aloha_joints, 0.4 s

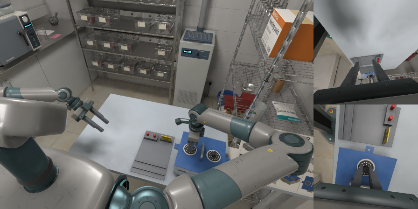R joints 101 57 -115 117 -92 73 -31, 520 -326 110, 0 0 -100, 100 1 0, 21. L joints 83 63 -97 121 111 -44 -45, 494 158 158, 1 -71 -70, 100 2 0, 50. Torso joints 770. Base. Camera -52 -285 912, 71 19 -68, 27 -96 2
[1.443, 1.107, -1.688, 2.117, 1.939, -0.763, -0.794, 0.39, 1.757, 1.003, -2.008, 2.050, -1.614, 1.279, -0.547, 0.16, 0.770, 0.000, 0.000, 0.000]

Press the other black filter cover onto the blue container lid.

[1.443, 1.106, -1.687, 2.115, 1.941, -0.764, -0.795, 0.39, 1.740, 0.997, -2.010, 2.043, -1.625, 1.266, -0.545, 0.10, 0.770, 0.000, 0.000, 0.000]
